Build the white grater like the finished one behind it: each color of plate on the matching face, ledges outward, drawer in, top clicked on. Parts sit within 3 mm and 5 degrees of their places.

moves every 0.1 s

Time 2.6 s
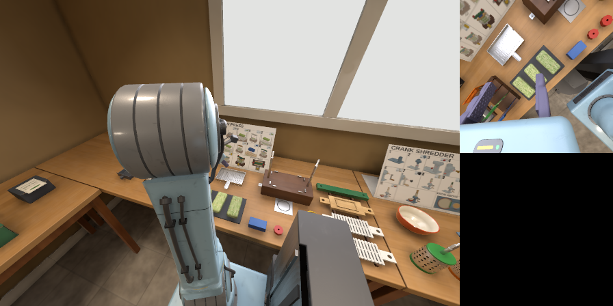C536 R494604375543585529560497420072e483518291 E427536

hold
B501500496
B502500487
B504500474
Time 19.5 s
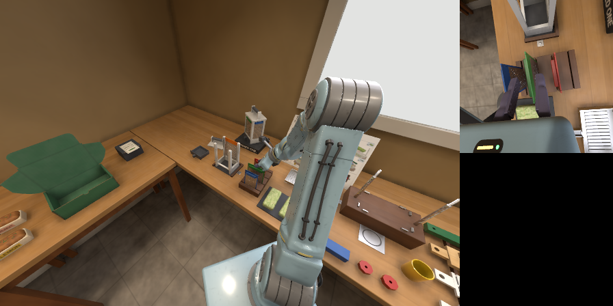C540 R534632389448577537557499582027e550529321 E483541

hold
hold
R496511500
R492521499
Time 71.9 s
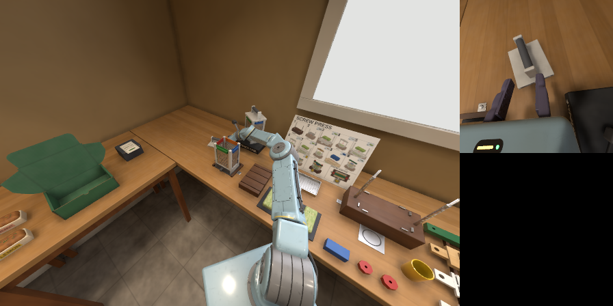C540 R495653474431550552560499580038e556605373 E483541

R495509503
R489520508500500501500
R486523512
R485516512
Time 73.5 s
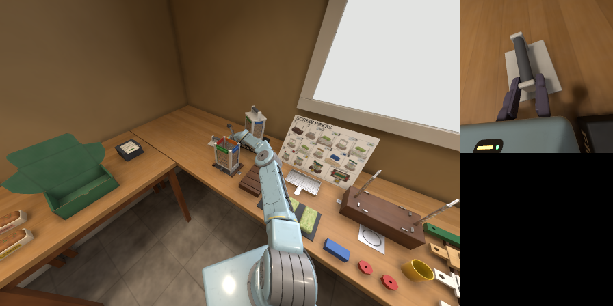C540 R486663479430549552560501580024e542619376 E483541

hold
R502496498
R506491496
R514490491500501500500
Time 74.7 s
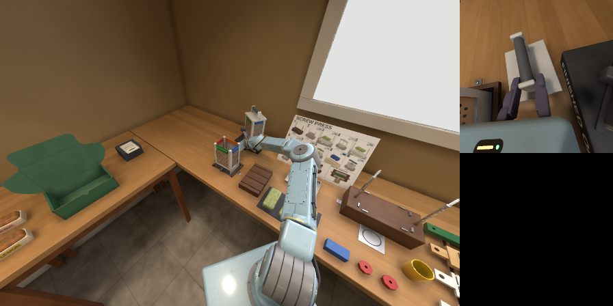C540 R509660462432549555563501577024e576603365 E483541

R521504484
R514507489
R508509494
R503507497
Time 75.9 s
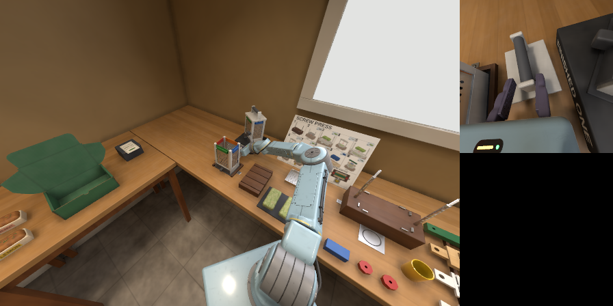C540 R516663457433549556564500577035e584604361 E483541

R508486497
R510478496498499498500
R503480499494497493500
R493487504491495488500
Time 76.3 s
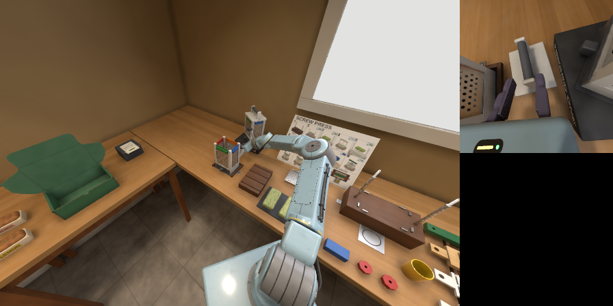C540 R518655456435557551562501579035e582594361 E483541

R488495507490494486500
R487501509490494486500
R486504509491495487500
R484504510492496488500
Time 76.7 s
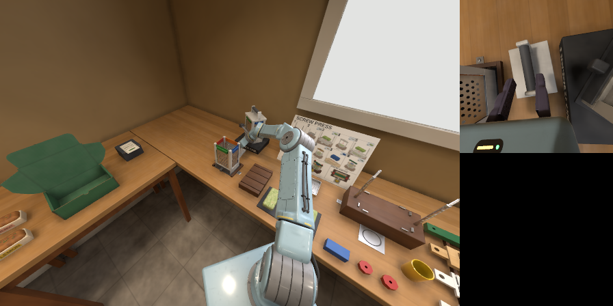C540 R512655459445575536555500584035e561586367 E483541

R482505511495497491500
R484505511498498495500
R491502506
R497500502
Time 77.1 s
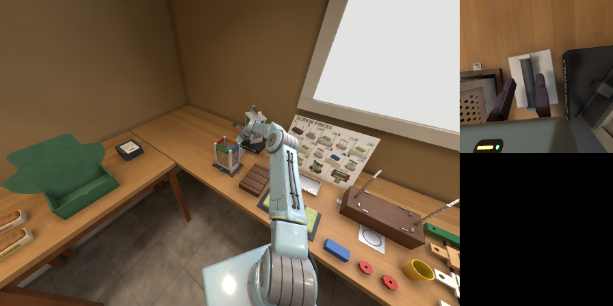C540 R507657463449580532552500585035e549590371 E483541

hold
hold
hold
R497512501500501501500
R494524502
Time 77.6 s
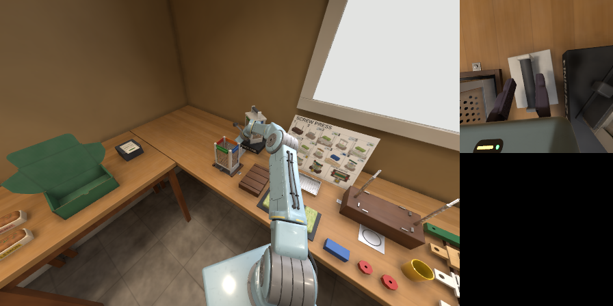C540 R507659463449579532553500585035e549592371 E483541

R493524502
R495516501
R496511500500500500500e501510502
R496510499
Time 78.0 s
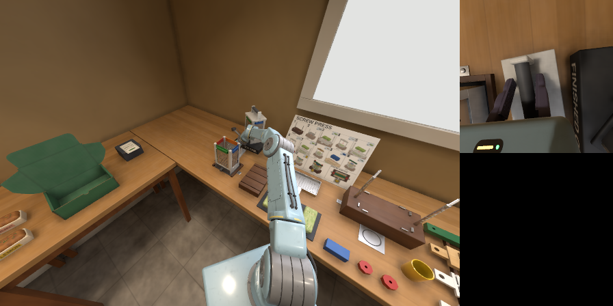C540 R504667463448579532553500585035e548597373 E483541

R498505498
hold
R499502500
R499502500500500501500
hold
R499502500500500501465
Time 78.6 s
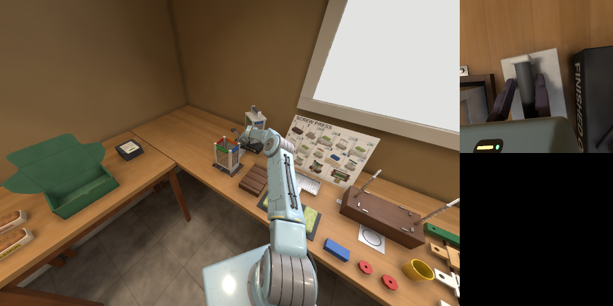C540 R504668463449580532553501585035e548598373 E483541

hold
hold
hold
hold
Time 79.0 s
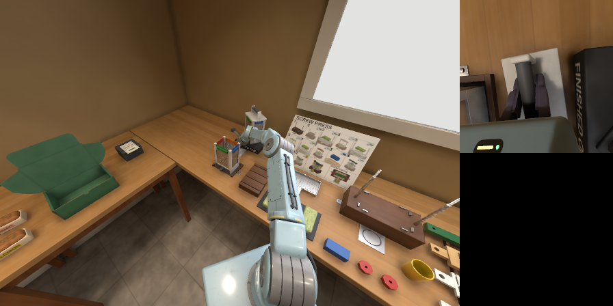C540 R504668463448580531553501585019e548598373 E483541

hold
R499500501
R500491500
R501478498
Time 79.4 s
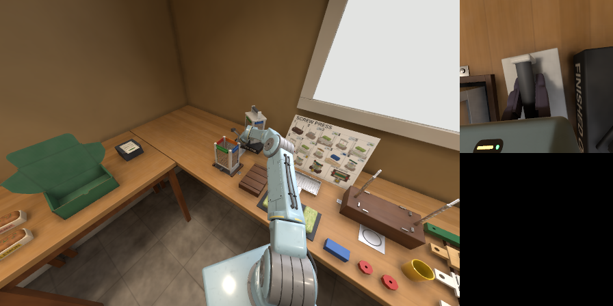C541 R503667463448579532553501585019e548597372 E483541

R503463494
R505455491500501500500
R506450488
R507449486500502500500
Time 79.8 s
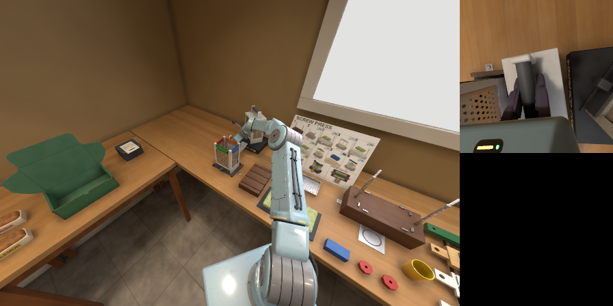C540 R505648459448579533554501584019e551582368 E483541

R507448485
R507449485500502499500e505463480
R506450483
R502452478500502500500
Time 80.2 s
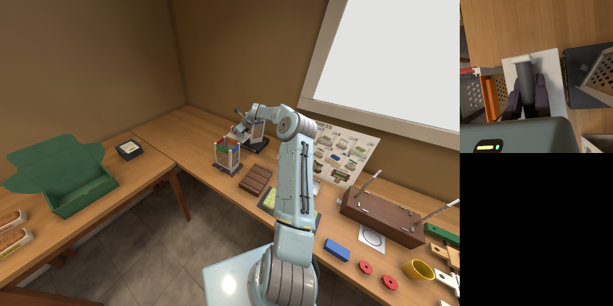C540 R508626452450579534556500583019e553564358 E483541

R495461469
R489475461499502500500
R482490456
R478501454500501500500
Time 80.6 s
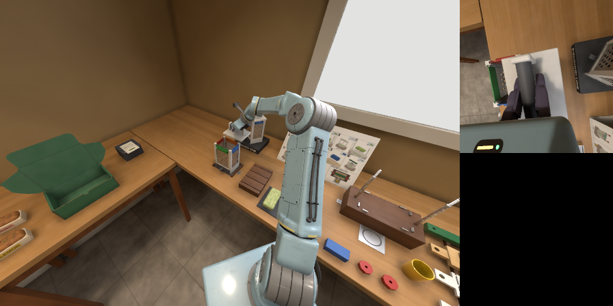C540 R504614436451580535559500581019e552547344 E483541

R476507454500501500500e496475474
R477508457e495480478
R481508464500501500500e494485483
R486506474e495490488
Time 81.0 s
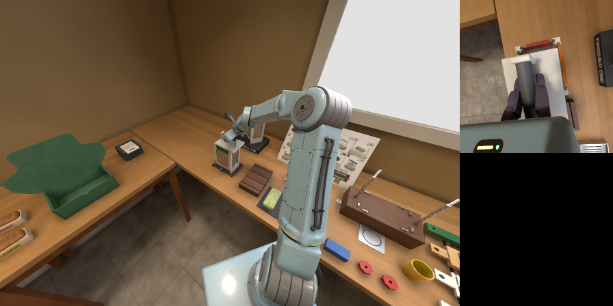C540 R495617419451580536560500580019e550538334 E483541

R493503485e497495493
Re499499498
hold
hold
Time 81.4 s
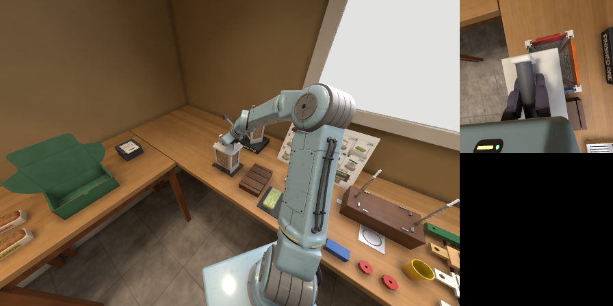C540 R492618414452580536560500580019e549536332 E483541

R498500516
R497501531499499500500
R497505532
R499506523
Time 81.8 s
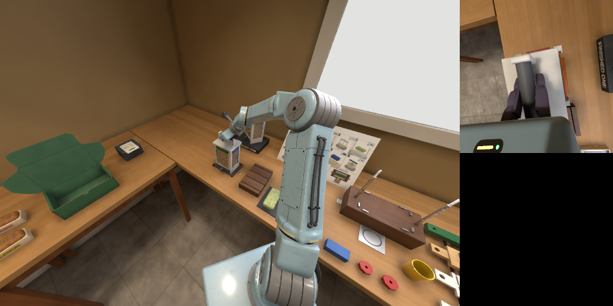C541 R491619423451580535559501581019e547542339 E483541

R499507512
R500508505
R500508500
R500507499
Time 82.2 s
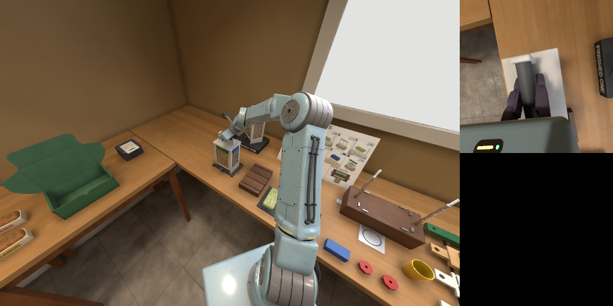C540 R491622427451580535559501581019e547544343 E483541

R499505500
hold
hold
R499507501
R497511502
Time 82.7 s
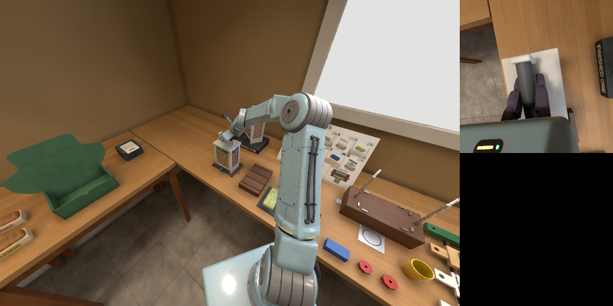C540 R491623427451580535559501580019e547545344 E483541

R496516502e502508508
R495519503e502510510
R494523504e500511510
R494525504e500512511
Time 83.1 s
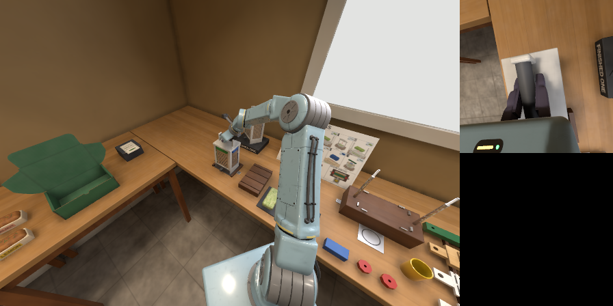C540 R491623428452580535559500580019e546546345 E483541

R493526504
hold
R493525504
hold
R494524504
R496517503
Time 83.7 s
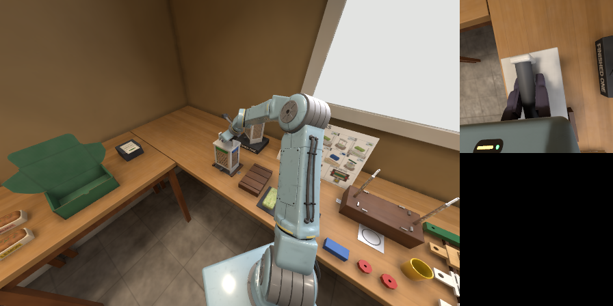C540 R491623428452581535559500580019e546546345 E483541

R498509502
R499504501
R500499500
R500495500
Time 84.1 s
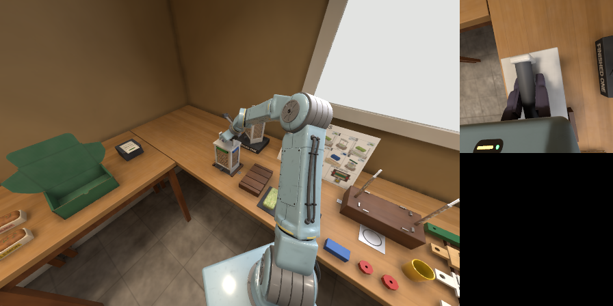C540 R492623427452580535559501580019e547545343 E483541

R500493500
R500493500
hold
hold
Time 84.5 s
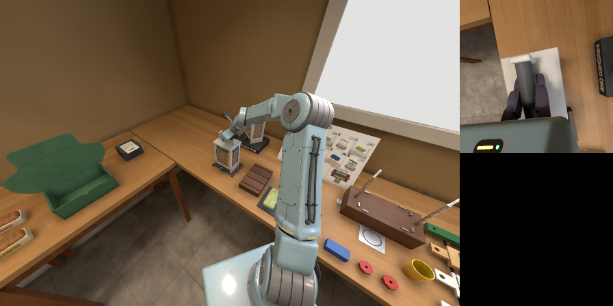C540 R492622427452580535559501580019e547544343 E483541

hold
R500501500
R500504500
R500504500
R500502500
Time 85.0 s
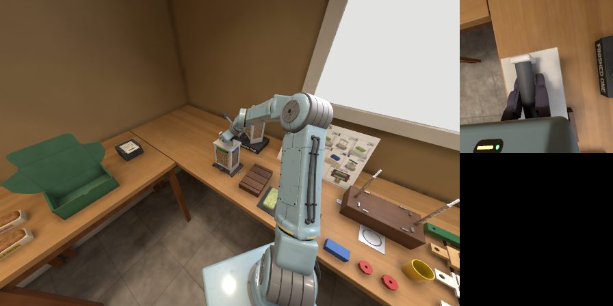C540 R491623427452580535560501580019e547545343 E483541

R500501500
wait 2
R500501500501500500521
hold
R500501500
